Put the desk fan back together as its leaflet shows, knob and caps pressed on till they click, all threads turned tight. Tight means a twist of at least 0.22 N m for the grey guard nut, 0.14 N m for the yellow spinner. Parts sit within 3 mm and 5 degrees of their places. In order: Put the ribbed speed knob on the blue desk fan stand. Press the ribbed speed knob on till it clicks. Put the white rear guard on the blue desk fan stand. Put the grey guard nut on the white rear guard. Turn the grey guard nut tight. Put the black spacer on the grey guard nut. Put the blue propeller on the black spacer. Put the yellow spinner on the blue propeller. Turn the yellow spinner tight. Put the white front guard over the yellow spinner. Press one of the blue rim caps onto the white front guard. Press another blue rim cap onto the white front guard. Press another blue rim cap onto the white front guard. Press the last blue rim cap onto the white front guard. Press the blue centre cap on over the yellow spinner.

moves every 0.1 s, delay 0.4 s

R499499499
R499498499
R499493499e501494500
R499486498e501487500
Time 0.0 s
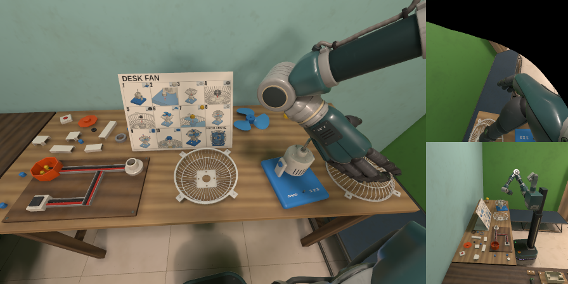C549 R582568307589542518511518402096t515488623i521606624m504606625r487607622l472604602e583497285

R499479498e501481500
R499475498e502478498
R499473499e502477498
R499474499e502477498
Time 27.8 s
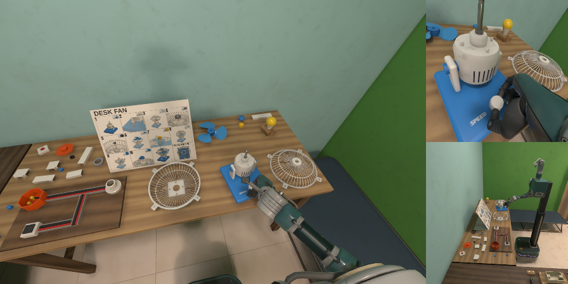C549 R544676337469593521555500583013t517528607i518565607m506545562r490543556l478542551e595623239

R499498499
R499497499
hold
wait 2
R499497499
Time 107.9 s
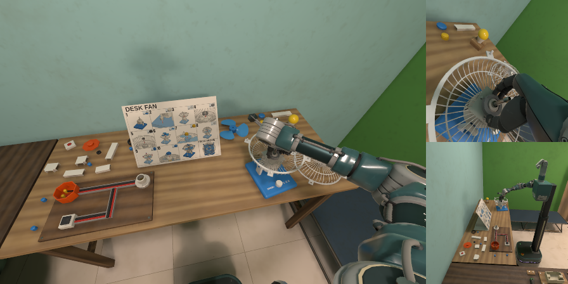C549 R566645361500600500585500553043t516519625i524577626m506575625r490542556l478542551e605587290

R500499498500448500500i500503500
R500498498501445501500i500501500
R499498498501447501500i500499500m500500499r500498503l501498503
R499498498501451500500m500499500r500498506l501498505e514475482
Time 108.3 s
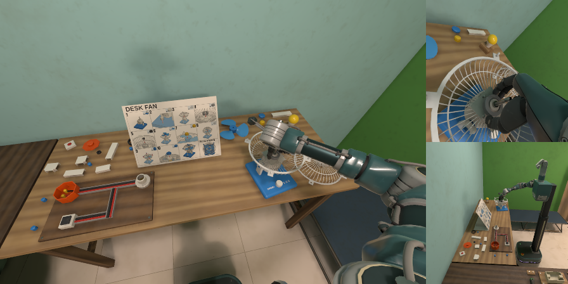C549 R566645361501600499566500576048t516516625i524580626m506578626r490542556l478542551e610583285

R499499499501456500500l500499504
R500499500501462501500r500500502l500500502
R500499500500466501500r500500502l500500502
R501498500501468500500
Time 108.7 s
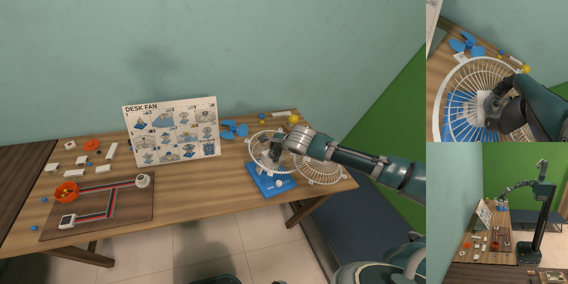C549 R566646361501600499490501600052t515513625i524580626m506580625r490540561l479540555e618573276

R501499500501468500500r500500502l501499502
R500499500501468500500t500501500r500500502l500500502
R499499500500467500500r500500502l500500502
R498500499500464500500r500500502
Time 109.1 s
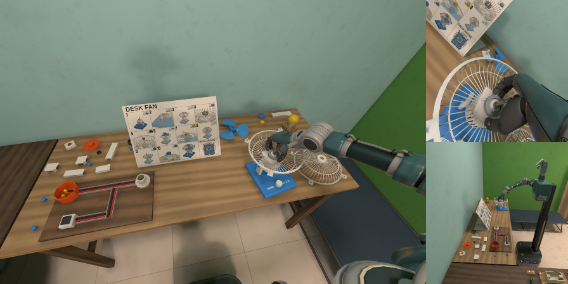C549 R566646361501600500445501584051t516513625i524580626m506579625r490540563l478539557e619570274

R498499499500458500500l501500501
R498499499500452500500e480516529
R498499499500448499500
R498499499500445499500t499504500i500495500m500496500
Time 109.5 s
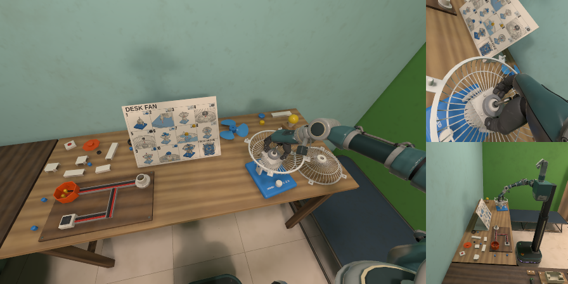C549 R566646361501600500416501554051t516514625i524580626m506579625r490540565l478539559e617573278

R499499499499444499500t499510500i500490500m500490500
R499499499499450499500t500512500i500487500m500488500
R499499498499470499500t500502499i500498499m500500499e477500524
R499499498500495499500t500519496i499493498m500494497r500500498l500500498
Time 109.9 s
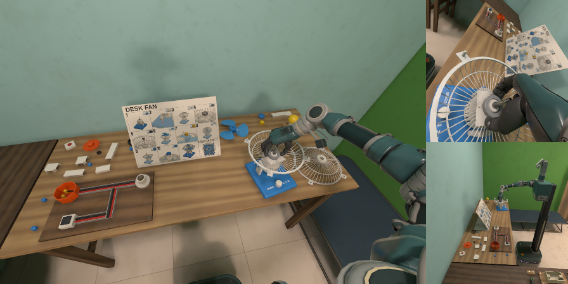C549 R565645361500600501403500477046t515516625i524577626m506577625r490540566l479539560e607579290

R500499498500522499500t501535489i498486496m500488495r500500497
R500499498500541499500t503542485i497481495m500483494r500500497l501500497
R500499498500550500500t503540485r500500497
R499499498501552500500t505541485i497478494m499479493r500500497l501501497
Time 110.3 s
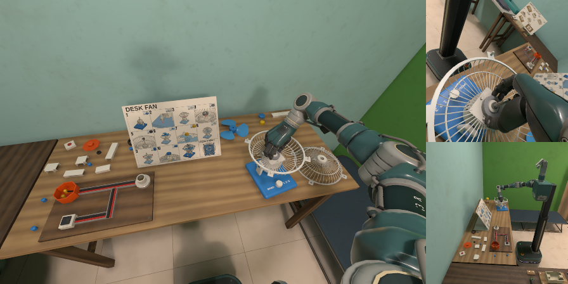C549 R566645361500600500416500446041t516517625i524573626m506573625r490540565l479539559e599580299

R499499498501552500500r500500497e528482465
R499499498501550500500r500500497l500500498
R500499498501545501500t506541484r500501497l500500498
R500499498501539500500
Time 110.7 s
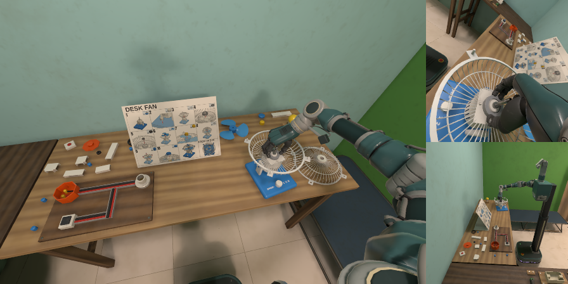C549 R566646361500600500400500506038t514520624i524573625m506574625r490540562l479539556e610578287

R499499498501531500500
R499498498501518500500m500479492r500501498l500501498
hold
R499499498500501500500
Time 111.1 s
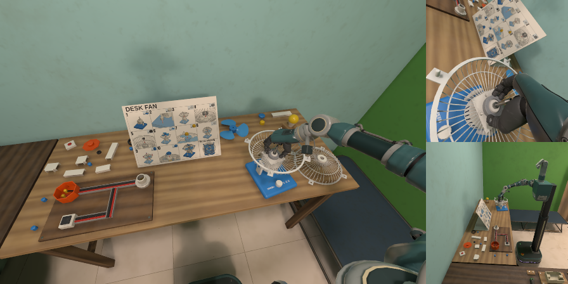C549 R566645361500600500423501564038t514520624i524573626m505574625r490541558l479540553e618571277

Rr499501499l500501499
R499498498500501500500
R499498498500510500500
R499499498500521500500
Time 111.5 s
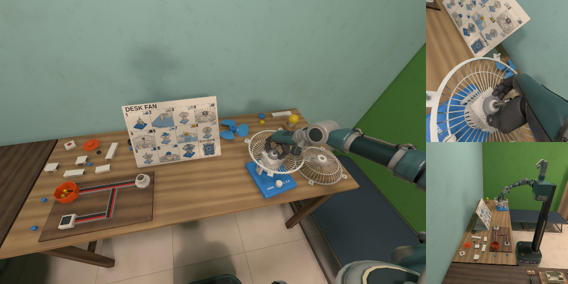C549 R566646361500600500434500575038t514520624i524573626m506574625r490542556l478542551e618570275

R499498498500520500500
hold
hold
hold
R499498498501509500500
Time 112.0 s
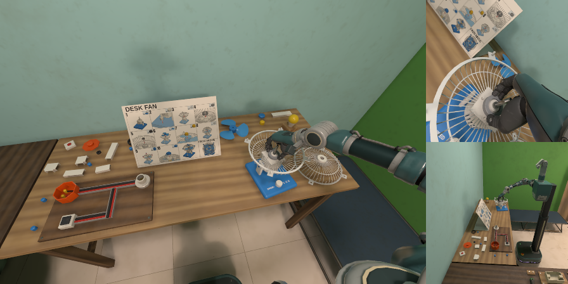C549 R566646361500600499452501588038t514521624i524573626m506574625r489542556l478542551e619569274

R499498498501516500500
R499498498501514500500
Rt508540484m499478491r500501500
R499498498
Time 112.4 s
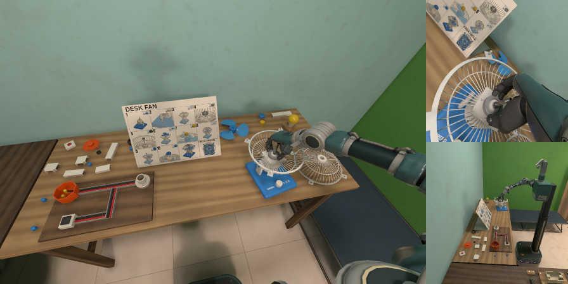C549 R566646361500600500456500590038t514521624i524573626m506574625r489542556l478542551e619569274

hold
hold
R499498498500509500500
R499498498500516500500
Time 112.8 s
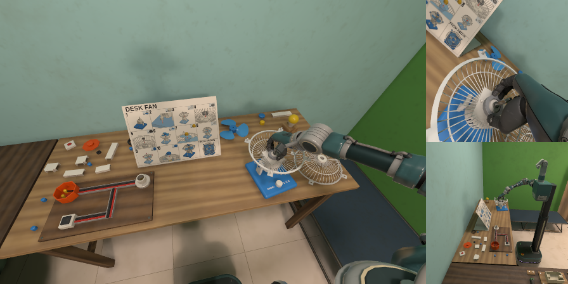C549 R566646361500600500467500594038t514521624i524573626m505574625r490543556l478542551e619569273

R499498498500514500500
hold
hold
Rt511539485i497477493m500477491
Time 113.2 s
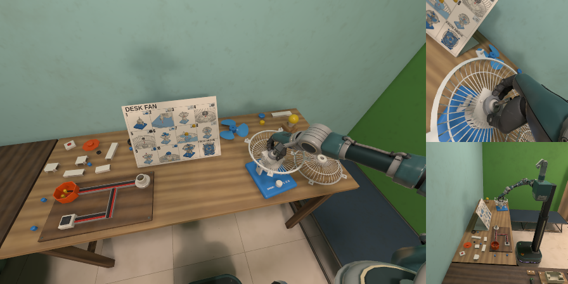C549 R566645361500600500477500597038t513521624i524573626m505574625r490543556l478542550e619570274

hold
R499498498500505499500
R499498498500514499500
R499498497500516500500
R499499497501510500500
R500499498
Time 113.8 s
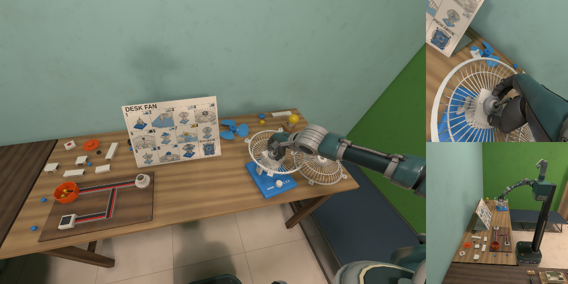C549 R566645361500600500484500599038t513521624i525573626m506574625r490543556l478542550e619571274

Rt513539485m499476491
hold
Rt510530490i497483495m498481493
Rt503511498i499494499m499493498
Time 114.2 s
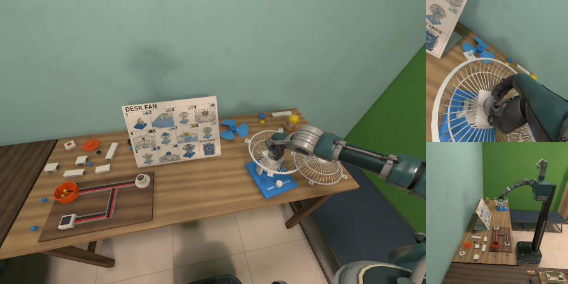C549 R566645361500600500497500600037t512522624i525572626m507575626r490543556l478542550e618572275

Rt499500500i500501500m499500500
Rt500499500i500501500m500501500
Rt501498500i499501500m500501500
R500499498t501498500i499502500m500501500
Rt501494500i499504500m500504500r500499501l500499501
